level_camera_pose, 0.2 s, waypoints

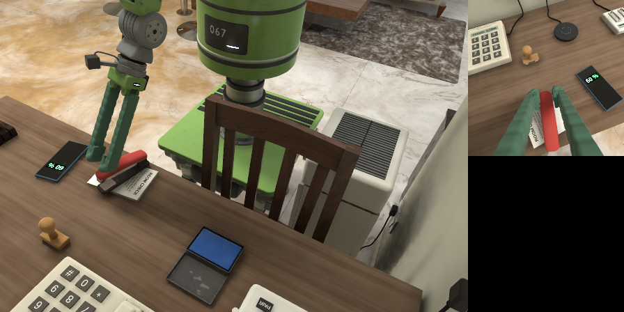R -290 579 572, -35 85 -40, -75 0 66, 30. Camera 1429, 3 70 72, 100 -4 0
R427645393465585460425500566030

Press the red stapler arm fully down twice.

R427645393465584460425500566000
